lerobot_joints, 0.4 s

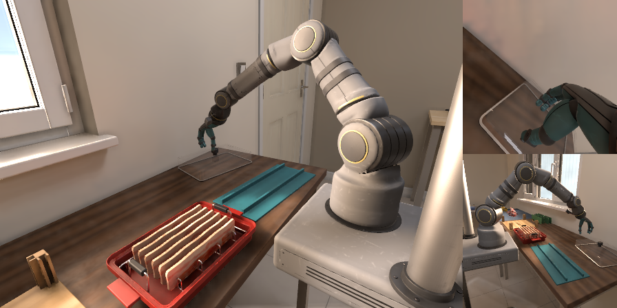R joints 28 36 23 90 -30 21 18, 611 -88 121, 0 -2 -100, 99 -13 1, 48, tips 13 9 105, 18 69 105, 4 69 106. Torso joints 551. Base. Camera -16 537 410, 60 -73 -34, -78 -62 -3
{"j1.pos": 28.4, "j2.pos": 35.9, "j3.pos": 23.4, "j4.pos": 89.6, "j5.pos": -30.0, "j6.pos": 21.4, "j7.pos": 18.1, "grip.pos": 59, "thumb_x.pos": 12.9, "thumb_y.pos": 9.2, "thumb_z.pos": 104.6, "index_x.pos": 18.3, "index_y.pos": 69.4, "index_z.pos": 105.5, "middle_x.pos": 3.8, "middle_y.pos": 69.4, "middle_z.pos": 105.6, "t1.pos": 551.4, "forward.pos": 0.0, "left.pos": 0.0, "turn_left.pos": 0.0}

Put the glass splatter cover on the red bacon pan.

{"j1.pos": 34.9, "j2.pos": 53.1, "j3.pos": 29.1, "j4.pos": 65.0, "j5.pos": -30.2, "j6.pos": 30.5, "j7.pos": 7.9, "grip.pos": 59, "thumb_x.pos": 13.0, "thumb_y.pos": 9.1, "thumb_z.pos": 104.6, "index_x.pos": 18.3, "index_y.pos": 69.6, "index_z.pos": 105.5, "middle_x.pos": 3.8, "middle_y.pos": 69.4, "middle_z.pos": 105.5, "t1.pos": 550.8, "forward.pos": -0.1, "left.pos": 0.1, "turn_left.pos": 0.0}
